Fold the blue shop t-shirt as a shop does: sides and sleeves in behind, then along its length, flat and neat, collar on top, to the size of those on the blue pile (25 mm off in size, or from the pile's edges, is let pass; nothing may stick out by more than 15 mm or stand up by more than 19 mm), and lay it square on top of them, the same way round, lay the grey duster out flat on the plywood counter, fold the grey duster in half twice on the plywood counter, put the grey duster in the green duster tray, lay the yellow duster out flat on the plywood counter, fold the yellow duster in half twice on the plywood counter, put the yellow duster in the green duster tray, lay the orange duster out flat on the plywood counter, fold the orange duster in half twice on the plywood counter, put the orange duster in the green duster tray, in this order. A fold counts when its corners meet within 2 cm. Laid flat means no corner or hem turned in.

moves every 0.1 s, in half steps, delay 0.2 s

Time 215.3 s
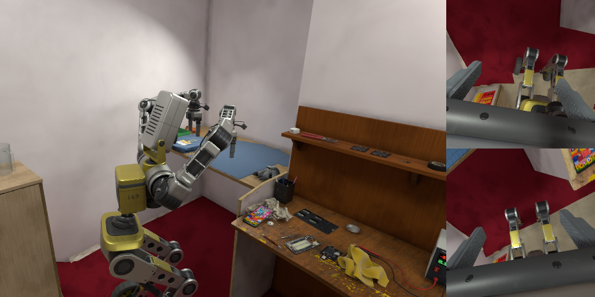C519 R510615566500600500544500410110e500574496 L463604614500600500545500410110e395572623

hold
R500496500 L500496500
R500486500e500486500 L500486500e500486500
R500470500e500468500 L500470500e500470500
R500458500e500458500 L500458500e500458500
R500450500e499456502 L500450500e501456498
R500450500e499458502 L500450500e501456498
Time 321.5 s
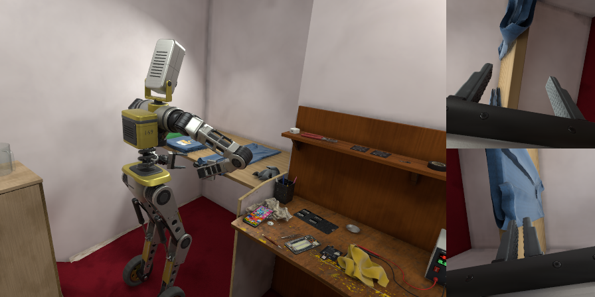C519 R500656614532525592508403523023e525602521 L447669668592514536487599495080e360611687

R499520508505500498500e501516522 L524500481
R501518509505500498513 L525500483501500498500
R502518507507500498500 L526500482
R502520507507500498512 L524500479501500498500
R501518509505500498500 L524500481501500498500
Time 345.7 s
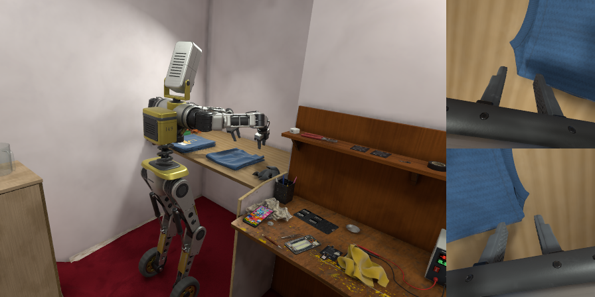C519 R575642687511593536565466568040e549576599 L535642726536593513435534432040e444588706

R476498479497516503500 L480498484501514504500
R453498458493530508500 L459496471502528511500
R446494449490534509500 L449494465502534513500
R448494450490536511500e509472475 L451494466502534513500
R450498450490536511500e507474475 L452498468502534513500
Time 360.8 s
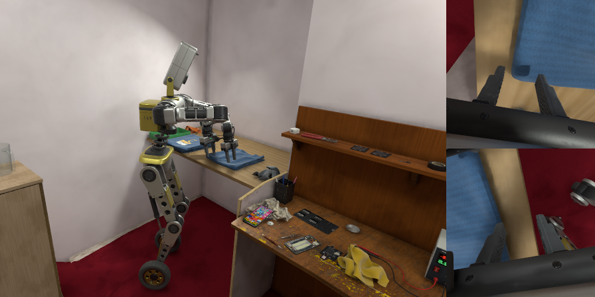C519 R488649649520598496431511429046e498568587 L522653639520598496569489571046e500590713

R497512539 L500508500
R497514539 L500508500
R497514539 L500508500
R499514538 L500508500
R499514538e492522533 L500508500
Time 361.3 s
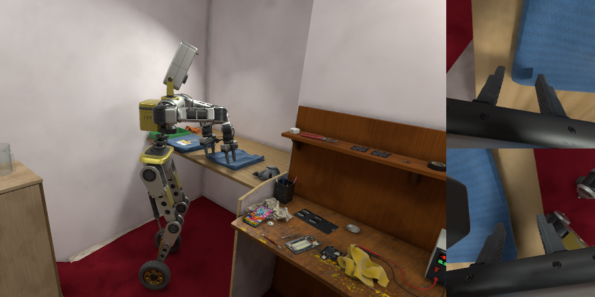C519 R487653660520598496431511429046e498572598 L522656640520598496569489572046e499591713

R499514538e493538527 L500506500e502500501
R499514538e490548522 L500504500e501498496
R501514532e490546518 L501502498
R500510519
hold
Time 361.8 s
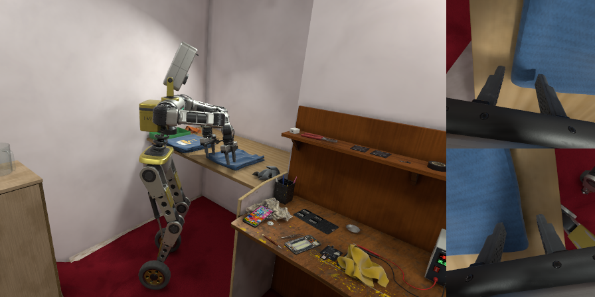C519 R487657670520598496431511428046e495581606 L522657639520598496569489571046e500592712

R500500500
R500500500 L500500500
R500502500 L500502500
R500508500e499514497 L500508500
R500516500e497520501 L500516500
R502518501e497526497 L500520500
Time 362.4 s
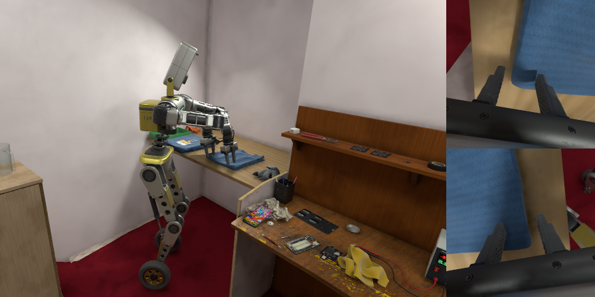C519 R487658672520598496431511428046e495584607 L522658639520598496569489571046e499592712

R500518500e495530496 L500518500
R500516500e495526496 L500514500
R500514500e496520501 L500514500
R500512500e496520499 L500512500
R500510500e495522496 L500510500
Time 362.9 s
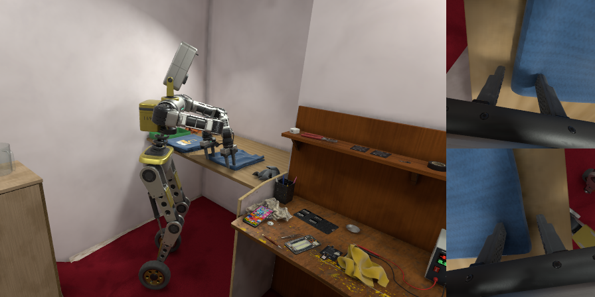C519 R487663672520598496431511428046e494591606 L522663640520598496569489572046e499594712

R500508500e495522496 L500508500
R500508500e494520498 L500508500
R500508500e494520498 L500508500
R500508500e494518498 L500508500
R501508498e496512499
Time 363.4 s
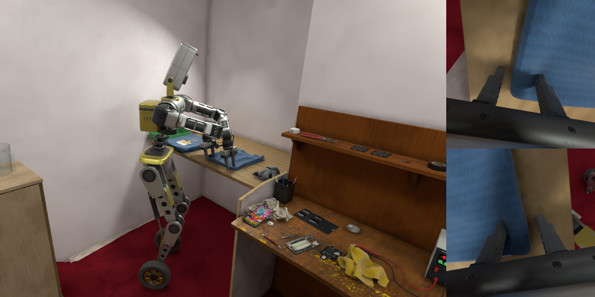C519 R487665672520598496431511428046e492597605 L522665640520598496569489571046e499596712

Re497506501 L500506500
R500504500
hold
hold
R498504499500500500500
R500506500501500498492 L499506502502500501493
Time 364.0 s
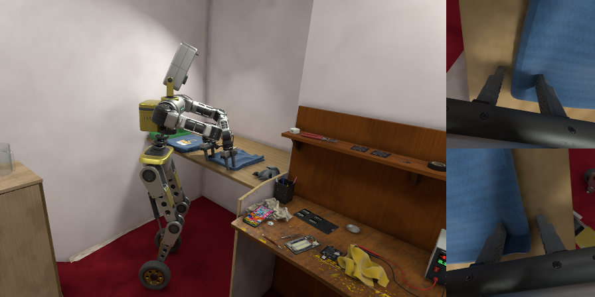C519 R487666672520598496431512429046e492599605 L522666639521598496569488571046e499596711

R501506503501500498500 L503506503503500499500
R503504503501500498494 L504506506503500499492
R505504504503500497500 L506506508503500497500
R505504504505500498492e497514497 L504506508504500495493
R506504506506500496500e494522492 L506506508506500496500
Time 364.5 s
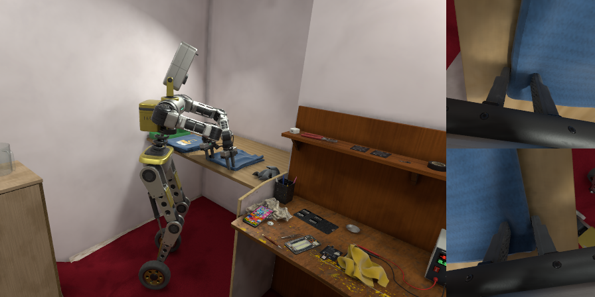C519 R488666673523597498431514429032e492599605 L522666640522597498569486571032e499596711

R504504506506500494493e494522492 L506506508506500496493
R506504506506500494500 L507506509508500494500
R506504506506500494492e494518492 L506506508509500493492
R506504506506500494500e493520489 L507506509509498493500
R506504506506500494500e493520491 L507506509506498494500
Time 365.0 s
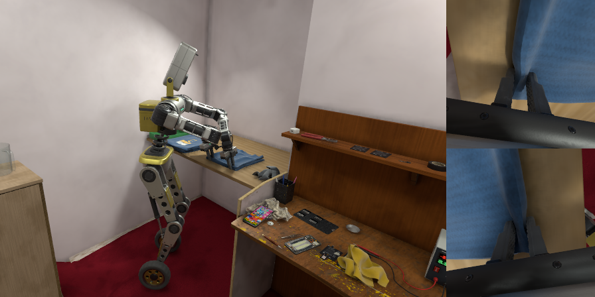C519 R489666674528596504432522430012e491603603 L524666641528596504568478570013e499596709

L506504506503500497500
hold
hold
R502504501500500500494 L501506503500500500494
R502504501500500500494 L501506503500500500494
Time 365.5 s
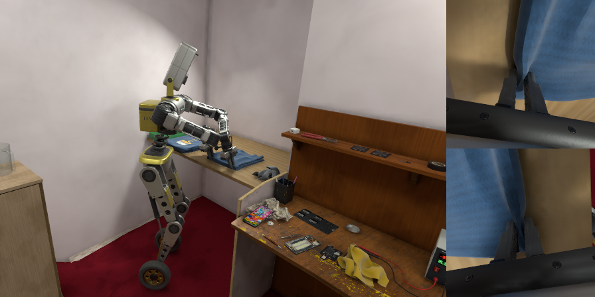C519 R490666675531595507433527431012e490606602 L525666642532595507567473569013e500595708

L501506504
hold
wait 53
R502486501 L502490505495498507500
R503468503499500502500 L502470505492498512500
R505458504 L503460503488500511500
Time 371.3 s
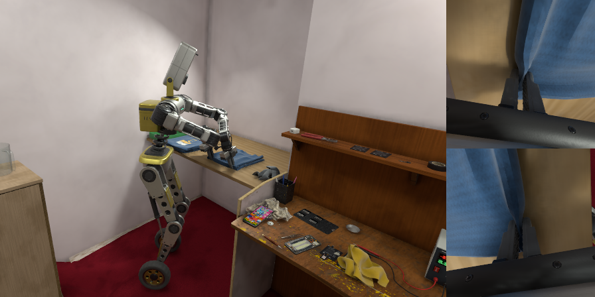C519 R490666675531595507433527431007e490606602 L524665642531595507567473569008e500595708

R503456503497498501500 L504456501488500511500
R502456501497500501500 L504456501488500511500
R504456501e509474505 L506456502488500511500
R504456501499500502500 L504456501488500511500
R502456501 L504454501487500512500
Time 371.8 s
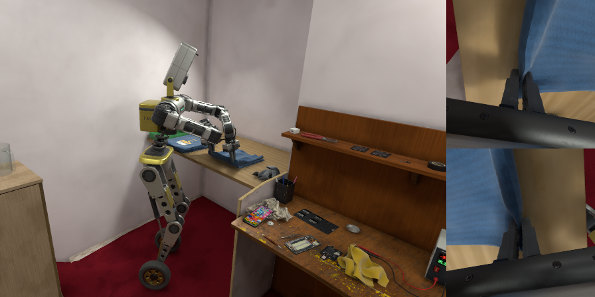C519 R491654676530595506433525431007e491602602 L525654643521598496569488571007e499590715

R502454501497498503500 L506454502487498512500
R504454501494496504500 L508456503488496511500
R504456501494494504500 L509456505488494511500
R504456499494494504500 L511454506488494511500
R505454498494494504500e506470506 L513454507488494511500
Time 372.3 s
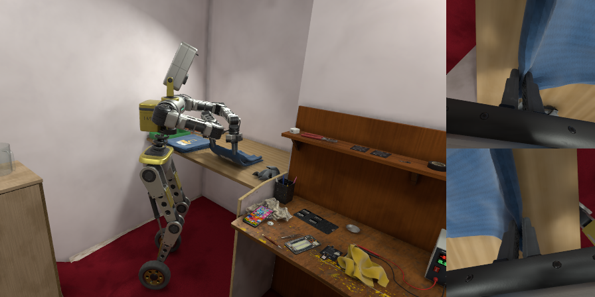C519 R492642676527596504434522428007e493596604 L527642644511598485568503573007e499586720

R505454498494494504500e508456507 L513456507490494511500
R505454498494494504500e509444503 L513456507488494511500
R505454498496494505500e508444503 L513454507488494511500
R505456498494492504500e506444502 L513454507490492509500
R504456495494492504500e503442497 L513454507492490506500e501480504
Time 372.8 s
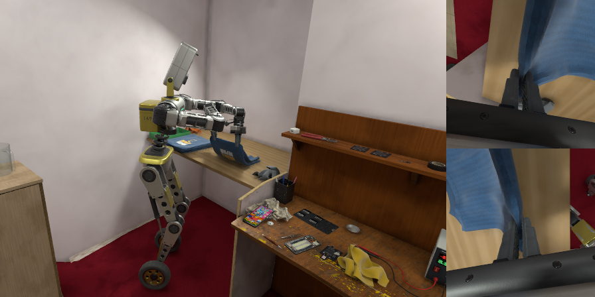C519 R493629675523597500437515424007e495585605 L530629646502597475563518576007e498583724

R505454493494490504500e501442496 L513456505492490506500e497484508
R505454491494490504500e499442496 L515454505492490506500e498482506
R505456491494490504500e498448495 L515456505492490506500
R506454489494490504500e497458497 L515454505492490504500
R506454489494490504500e496458494 L515454505492488504500
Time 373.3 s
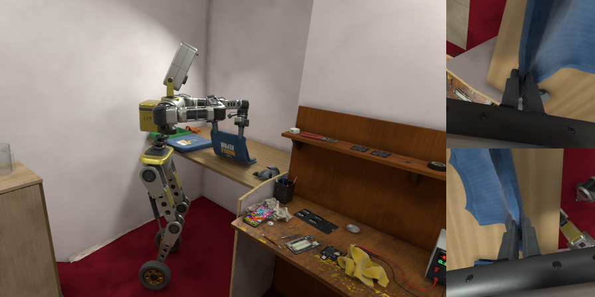C519 R494617674519598497444509418007e496570605 L534617647499594467554528579007e497579726

R506458489494490504500e494454494 L515458505494490506500
R505474493e495470496 L511474504497494503500
L504490499497498501500
hold
hold
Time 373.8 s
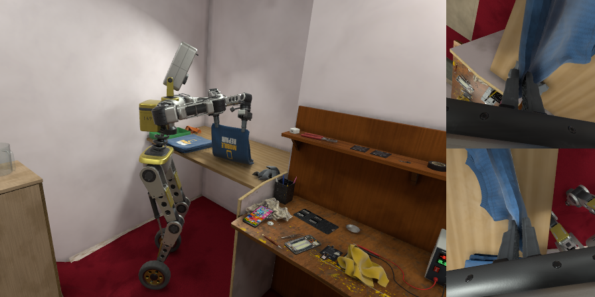C519 R496607671517598494450504414007e495559603 L537607648498593462547534581007e497575726

hold
hold
L500502500
L501502498
hold
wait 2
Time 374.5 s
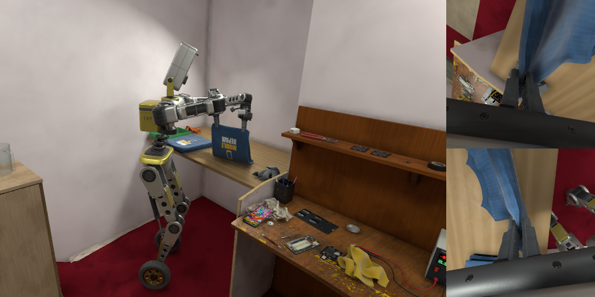C519 R496607671517598494450504414007e495559603 L537607648498592462547535581007e497575726

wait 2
R502478494496492501500e494476498 L508480503498494499500
R506458489492486504500e489454496 L515460505497486501500
R507450487492486504500e489456496 L518450509495484502500
R507454486492486504500e489462496 L519452507495486502500
R508454484490484505500e485456495 L519454507496484501500
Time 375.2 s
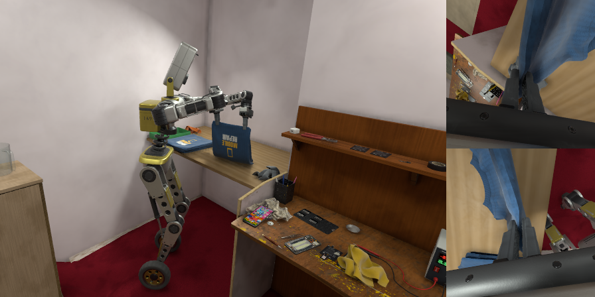C519 R497602670516598492455500411007e494554603 L539602649500592461542536584007e497573725

R508454484490484505500e480452495 L517454506496484501500
R506456483492486504500e480454495 L514454509495484502500
R506456483490486503500e479458495 L514456509495484502500
R509456482489482502500e477458498 L514456509496484501500
R507454481489480502500e475458500 L513454511496482501500
